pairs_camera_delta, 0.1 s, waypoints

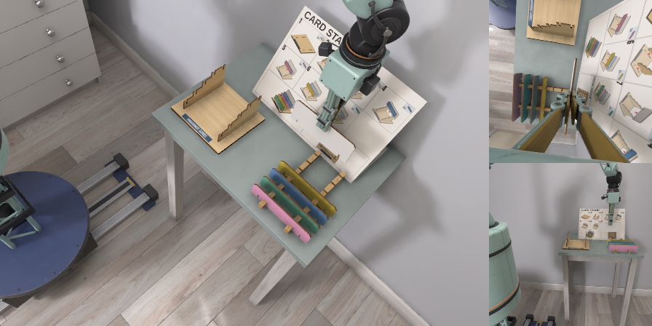R 210 -107 999, -12 49 86, 70 -58 42, 3. Base. Camera 947, 14 -50 -86

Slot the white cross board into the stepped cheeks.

position x=-29 y=-28 z=+2 rotation rx=+0.1 ry=-1.7 rz=+0.0 grip=-3 | base forward=-1 left=+0 turn_left=+0.0
